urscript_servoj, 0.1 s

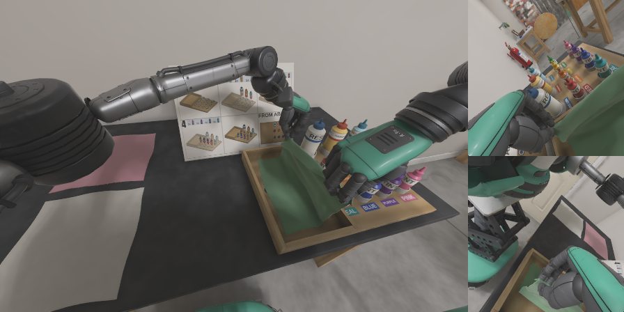R joints 114 97 -82 134 129 -86 -53, 309 -253 155, 1 -9 -100, -8 99 -9, 0, tips 16 40 123, 21 55 125, 4 55 124, -13 50 122, -28 52 109. L joints 107 -4 -86 61 106 -54 -25, 529 -238 139, 7 -11 -99, -7 99 -11, 0, tips 15 -40 123, 22 -53 126, 4 -52 125, -13 -47 122, -27 -49 109. Torso joints 174. Base. Head -9 31. Camera 182 -14 401, 71 -13 -69, -15 -99 3
servoj([1.9832, 1.6880, -1.4233, 2.3392, 2.2477, -1.4952, -0.9281]) # right
rq_move(255) # right
set_thumb([0.016, 0.040, 0.123]) # right
set_index([0.021, 0.055, 0.125]) # right
set_middle([0.004, 0.055, 0.124]) # right
set_ring([-0.013, 0.050, 0.122]) # right
set_little([-0.028, 0.052, 0.109]) # right
servoj([1.8658, -0.0700, -1.4963, 1.0661, 1.8480, -0.9453, -0.4405]) # left
rq_move(255) # left
set_thumb([0.015, -0.040, 0.123]) # left
set_index([0.022, -0.053, 0.126]) # left
set_middle([0.004, -0.052, 0.125]) # left
set_ring([-0.013, -0.047, 0.122]) # left
set_little([-0.027, -0.049, 0.109]) # left
set_torso([0.174])
set_base([0.000, 0.000, 0.0000])
set_head([-0.1516, 0.5493])

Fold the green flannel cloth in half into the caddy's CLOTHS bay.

servoj([1.9563, 1.7111, -1.4667, 2.3572, 2.2424, -1.4215, -0.9653]) # right
set_thumb([0.017, 0.054, 0.118]) # right
set_index([0.021, 0.046, 0.122]) # right
set_middle([0.004, 0.052, 0.124]) # right
servoj([1.8750, -0.0663, -1.5361, 1.0982, 1.7969, -0.9344, -0.4219]) # left
rq_move(254) # left
set_thumb([0.017, -0.054, 0.118]) # left
set_index([0.020, -0.043, 0.121]) # left
set_middle([0.005, -0.049, 0.123]) # left
set_torso([0.173])
set_base([0.000, 0.000, 0.0002])
